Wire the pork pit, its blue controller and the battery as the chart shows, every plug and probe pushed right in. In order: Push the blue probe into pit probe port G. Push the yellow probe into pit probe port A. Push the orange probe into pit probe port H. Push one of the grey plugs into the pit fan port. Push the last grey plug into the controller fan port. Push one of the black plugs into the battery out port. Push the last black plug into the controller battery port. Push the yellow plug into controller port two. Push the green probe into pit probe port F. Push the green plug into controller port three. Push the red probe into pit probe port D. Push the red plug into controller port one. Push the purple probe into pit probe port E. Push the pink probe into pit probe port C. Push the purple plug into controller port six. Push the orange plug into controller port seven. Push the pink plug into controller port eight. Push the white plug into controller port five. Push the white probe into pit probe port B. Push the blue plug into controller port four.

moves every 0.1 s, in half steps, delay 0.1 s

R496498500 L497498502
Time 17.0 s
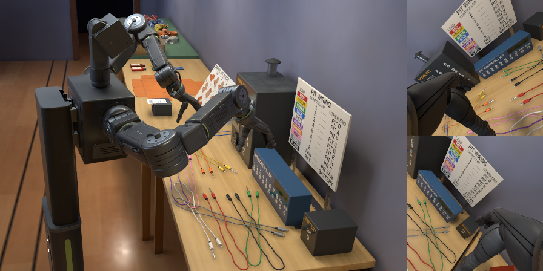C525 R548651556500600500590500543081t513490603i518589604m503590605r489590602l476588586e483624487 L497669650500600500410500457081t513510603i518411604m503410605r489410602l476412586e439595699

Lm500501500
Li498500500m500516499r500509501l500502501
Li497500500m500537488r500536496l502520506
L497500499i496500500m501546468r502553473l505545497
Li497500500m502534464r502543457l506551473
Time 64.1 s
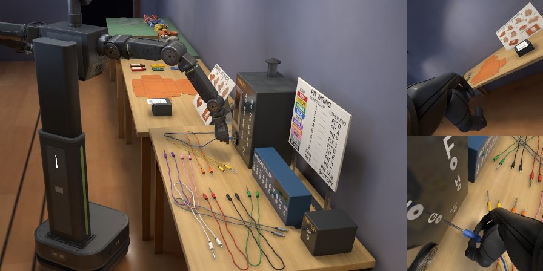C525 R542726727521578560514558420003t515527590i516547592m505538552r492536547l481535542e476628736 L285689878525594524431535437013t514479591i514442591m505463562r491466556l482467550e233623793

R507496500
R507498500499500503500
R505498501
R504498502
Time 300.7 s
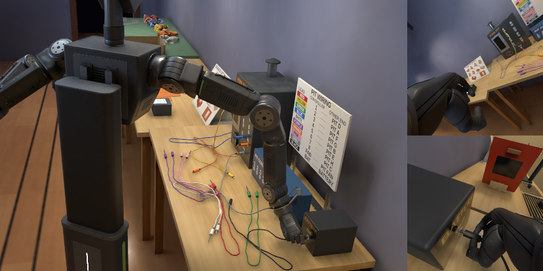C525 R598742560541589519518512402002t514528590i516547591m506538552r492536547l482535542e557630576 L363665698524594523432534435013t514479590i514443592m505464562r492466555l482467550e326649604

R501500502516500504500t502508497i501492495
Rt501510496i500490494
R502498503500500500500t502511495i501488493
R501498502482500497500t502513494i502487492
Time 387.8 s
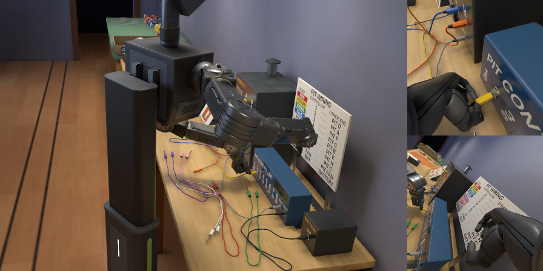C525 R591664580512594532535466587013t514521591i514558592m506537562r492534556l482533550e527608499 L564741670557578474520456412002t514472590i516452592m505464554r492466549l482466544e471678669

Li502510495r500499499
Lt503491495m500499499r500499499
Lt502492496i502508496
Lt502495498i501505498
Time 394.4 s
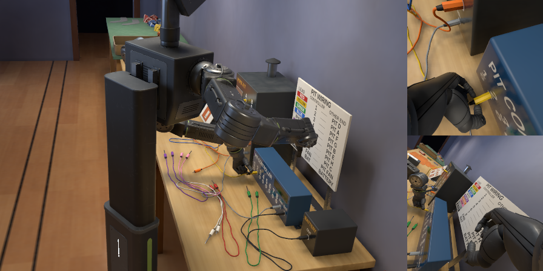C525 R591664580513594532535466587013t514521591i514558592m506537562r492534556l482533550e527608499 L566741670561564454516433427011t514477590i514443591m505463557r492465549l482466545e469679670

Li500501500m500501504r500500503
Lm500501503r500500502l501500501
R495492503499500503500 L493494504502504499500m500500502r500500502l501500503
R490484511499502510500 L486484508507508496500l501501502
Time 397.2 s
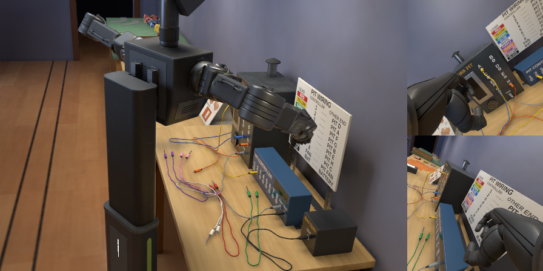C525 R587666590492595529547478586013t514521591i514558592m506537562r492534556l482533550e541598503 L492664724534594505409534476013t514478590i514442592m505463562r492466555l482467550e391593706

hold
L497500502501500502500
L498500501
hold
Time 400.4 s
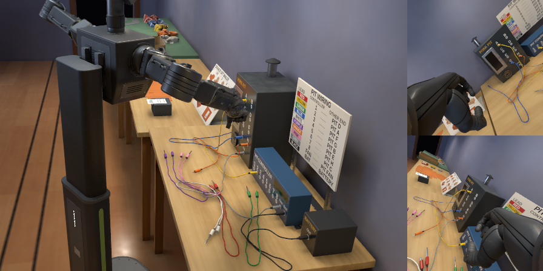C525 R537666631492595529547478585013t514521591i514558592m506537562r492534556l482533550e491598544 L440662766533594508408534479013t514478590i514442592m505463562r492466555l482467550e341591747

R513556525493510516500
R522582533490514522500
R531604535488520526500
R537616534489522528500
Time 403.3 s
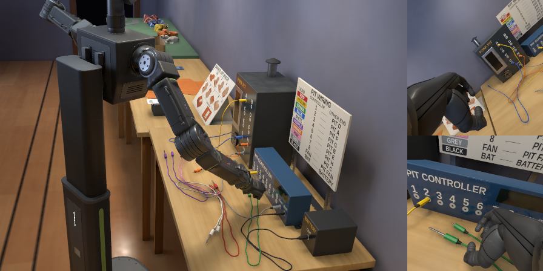C525 R564741632495587550600500510013t514521591i514558592m506537562r492534556l482533550e500658569 L440662766533594508408534479013t514478590i514442592m505463562r492466555l482467550e341591747

R485530560502506499500
R488534549
R490532534
R494530513
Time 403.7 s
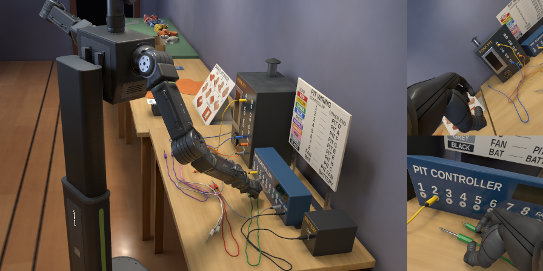C525 R562746641497586550600500507013t514521591i514558592m506537562r492534556l482533550e497665575 L440662766533594508408534479013t514478590i514442592m505463562r492466555l482467550e341591747

R496526505
R495520499
R495514499
hold
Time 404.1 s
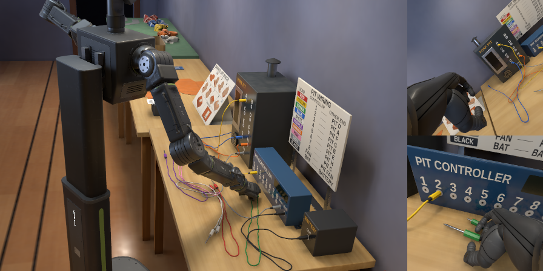C525 R561750642497586551600499507012t514521591i515556591m506537562r492534556l482533550e495668578 L439662766533594508408534479013t514478590i514442592m505463562r492466555l482467550e341591747

Ri499502501
hold
hold
hold
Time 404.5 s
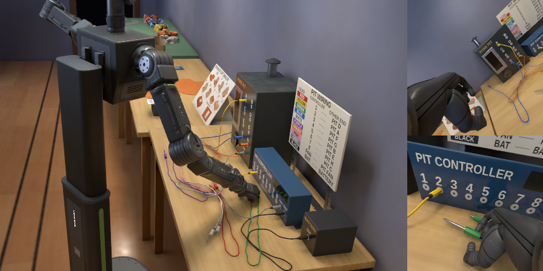C525 R561751642497586550600500507013t515521591i514558592m506537562r492534556l482533550e495668578 L440662766533594508408534479013t514478590i514442592m505463562r492466555l482467550e341591747

hold
hold
hold
Rt500503500i500497500
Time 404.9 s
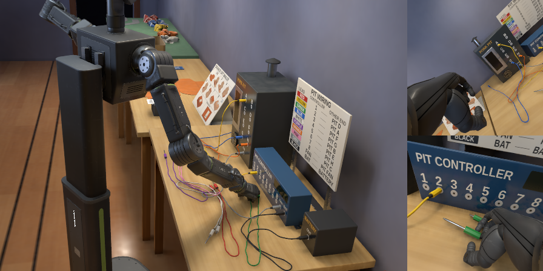C525 R561751642497586550600500507013t515521591i514558592m506537562r492534556l482533550e495668578 L440662766533594508408534479013t514478590i514442592m505463562r492466555l482467550e341591747

Rt500505500i501495500
Ri501495500
Ri501495500
Ri501495500
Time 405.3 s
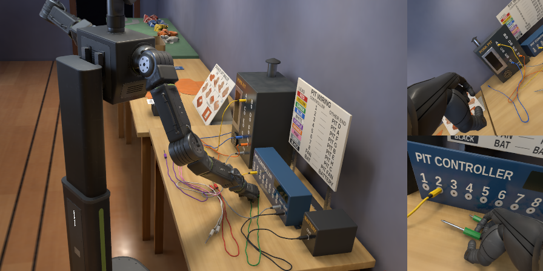C525 R561751642497586550600500507007t515525591i515553592m506536562r492534556l482533550e496668578 L440662766533594508408534479013t514478590i514442592m505463562r492466555l482467550e341591747

Rt500501500i500495500
Rt500502500i500497500
Rt500500499i500498499
Rt500503498i501495498m500500499r500500498l500500499
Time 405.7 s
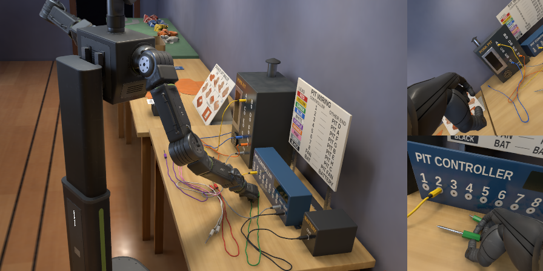C525 R561751642497586550600500507004t515526591i515550592m506537562r492534556l482533550e496668578 L440662766533594508408534479013t514478590i514442592m505463562r492466555l482467550e341591747

Rt500505498i501494497m500500497l500500498
R499500498i501494497r500500497l501500498
Rt500504499i500496499m500500497l501500498
Rt500503499i500497499m500500497r500500498l501500498
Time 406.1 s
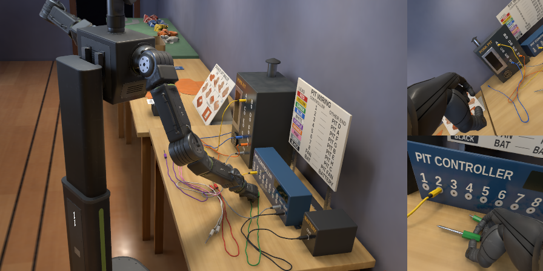C525 R561751642497586550600500507003t515527590i515548591m506537559r492534553l482533548e495668578 L440662766533594508408534479013t514478590i514442592m505463562r492466555l482467550e341591747

Rr500500498l500500498
Rr500501498
Rl500501499
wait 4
R499492498501502502500t500506498i501494497
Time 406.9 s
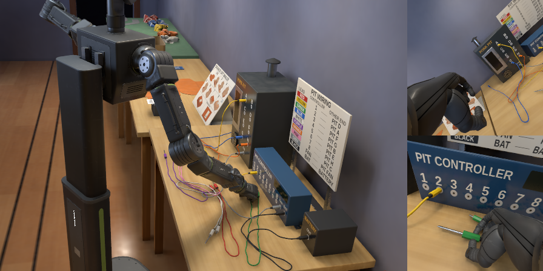C525 R561751642497586550600500507003t515527590i515548592m506537557r492535550l482534546e496668578 L440662766533594508408534479013t514478590i514442592m505463562r492466555l482467550e341591747

R498484497503504505500t501508497i502492496m500501499r500501499l500500499
R498466497506510510500t501509496m500500498r500501498
R495450499511514514500i501492496m500500498l500500498
R491434501514518519500t501509496i501491495m500500498r500501498
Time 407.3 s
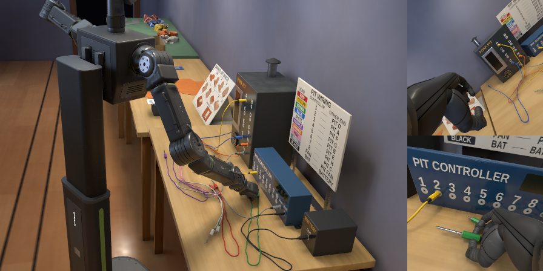C525 R560747642495585553600504502002t514527590i516547592m506537555r492535549l482534545e496665575 L440662766533594508408534479013t514478590i514442592m505463562r492466555l482467550e341591747

R487424506519520524500t501511495i501490494m500501498l500501499e520450453
R482410513524524532500t502513494i502488493l500501499e524442450
R476400522528530539500t502514493i502487492e521444454
R468394536530536542500t503516492i503486491r499500499e508456463
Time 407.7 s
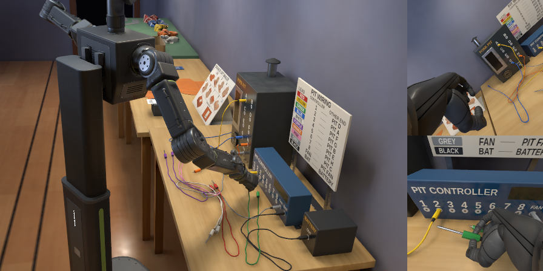C525 R558733644490577564597521490002t514528590i516547592m506538553r492536548l482535543e499657567 L440662766533594508408534479013t514478590i514442592m505463562r492466555l482467550e341591747

R460394550531540544500t503517491i503484490
R452400564530544545500
R445408575529546543500
R440420586528548542500
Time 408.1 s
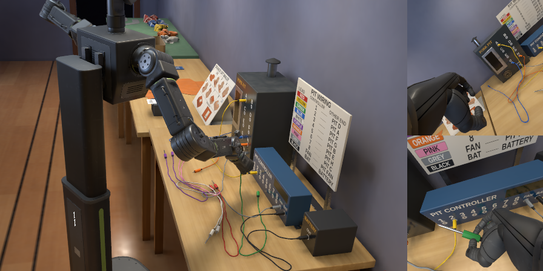C525 R551716654490562578584547473002t514528590i515547592m506538553r491536547l482535543e496656565 L440662766533594508408534479013t514478590i514442592m505463562r492466555l482467550e341591747

R439432596527550540500e455576558
R439446607527550540500e457586583
R442460617527550540500e458588605
R448474623527548540500t502513494i503488493m500500499
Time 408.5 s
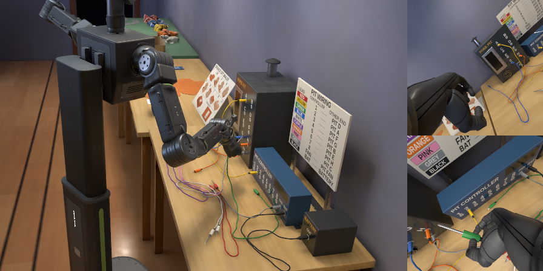C525 R541706671502549587561569460002t514528590i515547592m506538553r491536547l482535543e489670576 L440662766533594508408534479013t514478590i514442592m505463562r492466555l482467550e341591747

R456488627527546540500t501508496i501493496
R470500631529546541500i502492495
R485510629531546540500t501509496
R506518618532544537500t501511495i502490494e472534632
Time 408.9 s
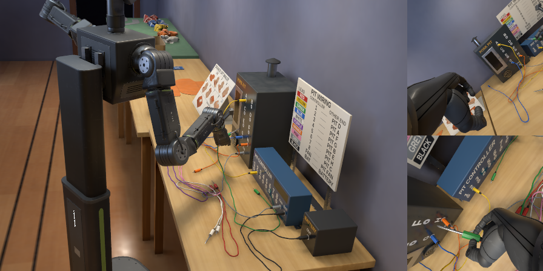C525 R536705692516536592532586460003t514527591i517547592m506538552r491536547l482535543e481681600 L440662766533594508408534479013t514478590i514442592m505463562r492466555l482467550e341591747

R524524600532542534500t501512494i501488493e483520615
R532524572528534527500t502514493i501487492e494508586
R531520544521526520500t503516492i502486491e499502559
R521512520t503517491i502484490
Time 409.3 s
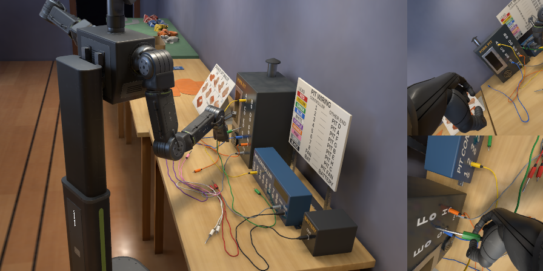C525 R541708707530525592509595471002t514528590i516547592m506538552r491536547l482535543e479684616 L440663767533594508408534479013t514478590i514442592m505463562r492466555l482467550e341591746

Rt503518490i503484489
R504502500t503516492i503486491
Rt502511495i502490494
Rt502509496i501492496
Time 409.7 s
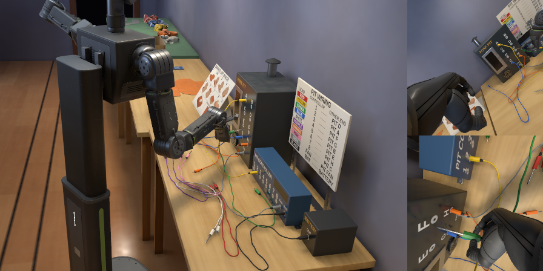C525 R542709708532524592506596473002t513528591i516547592m506538552r491536547l482535543e479684617 L439662766533594508408534479013t514478590i514442592m505463562r492466555l482467550e341591746

hold
hold
hold
R500498493
hold
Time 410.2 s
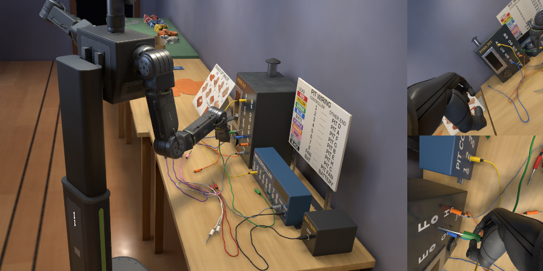C525 R542709708532524592507596473002t514527591i515547592m506538552r491536547l482535543e479684617 L440663766533594508408534479013t514478590i514442592m505463562r492466555l482467550e341591746

R501500495
hold
hold
hold
R506500499498502508500
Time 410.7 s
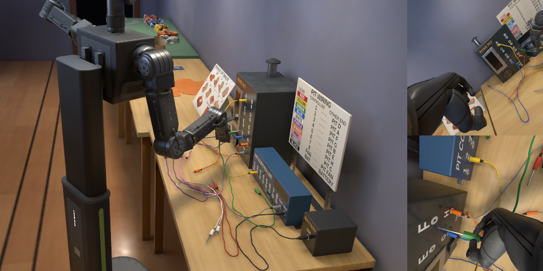C525 R543709708532524592507596473002t514527591i515547592m506538552r491536547l482535543e479684617 L440662766533594508408534479013t514478590i514442592m505463562r492466555l482467550e341591746

R511500498497502514500
R516500500495504519500
R517500501495504519500
R512500500
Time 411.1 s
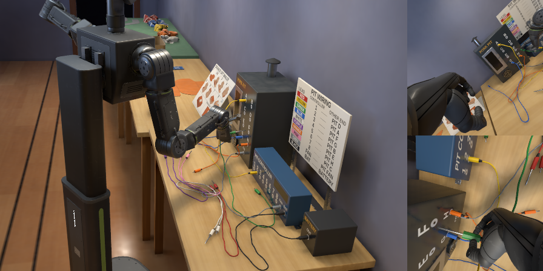C525 R544710708531528591499596471002t514527591i515547592m506538552r491536547l482535543e482683620 L440662766533594508408534479013t514478590i514442592m505463562r492466555l482467550e341591746

hold
R502498496499500503500
R501498497
R501498497
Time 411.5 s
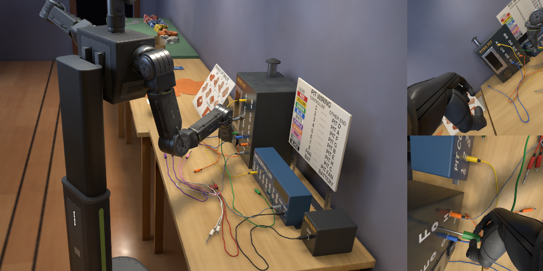C525 R545710708531531590494595470002t514527591i515547592m506538552r491536547l482535543e484683621 L440662766533594508408534479013t514478590i514442592m505463562r492466555l482467550e341591746

hold
hold
R502500499
R505500501499498503500
R508500502
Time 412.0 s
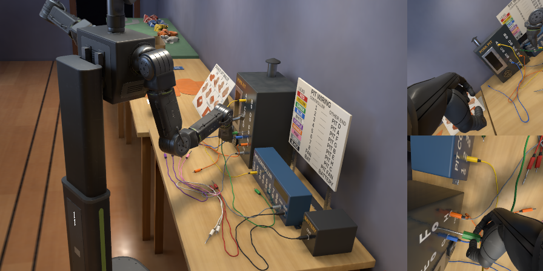C525 R546710709530531590494595469002t514527591i515547592m506538552r491536547l482535543e484683621 L440662766533594508408534479013t514478590i514442592m505463562r492466555l482467550e341591746

R510498501499496503500
R509500499499498503500
R509498499
R507498500
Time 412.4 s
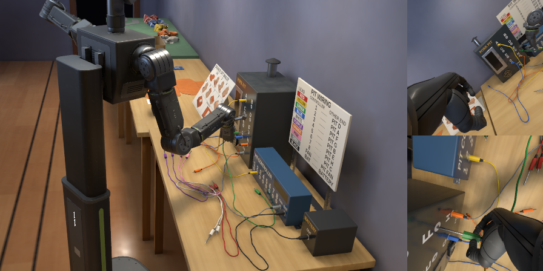C525 R547710709528532590493595469002t513528591i515547592m506538552r491536547l482535543e486682622 L440662766533594508408534479013t514478590i514442592m505463562r492466555l482467550e341591746

R506498499t502510496i502490495
Rt502511495i502489494
Rt503513494i503487492
Rt503514493i502486491
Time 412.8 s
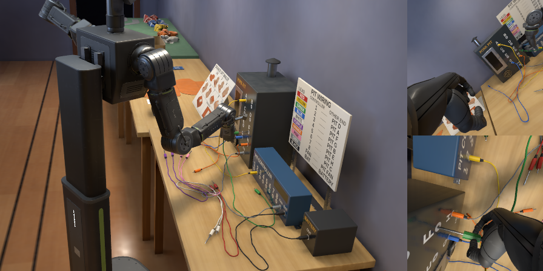C525 R547710709528532590493595469002t513528590i517547592m506538552r491536547l482535543e486682623 L439662766533594508408534479013t514478590i514442592m505463562r492466555l482467550e341591747

Rt504516492i502484490
Rt504517491i503483489
hold
hold
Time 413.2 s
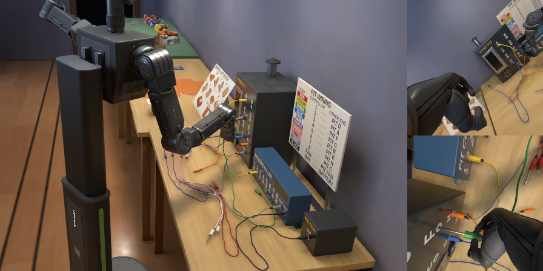C525 R547710709528532590493595469000t512529590i516546592m506538552r491536547l482535543e486682623 L439662766533594508408534479013t514478590i514442592m505463562r492466555l482467550e341591747

R498498497i503484489
R493498497
R490498495
R487500494t504513494i502487492
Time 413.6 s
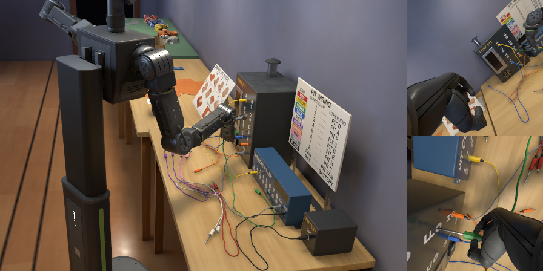C525 R547710709528532590493595469001t512529590i516546592m506538552r491536547l482535543e486682622 L440663766533594507408534479013t514478590i514442592m505463562r492466555l482467550e341591747

Rt503508496i501491495
R493500497
hold
Rt503510496
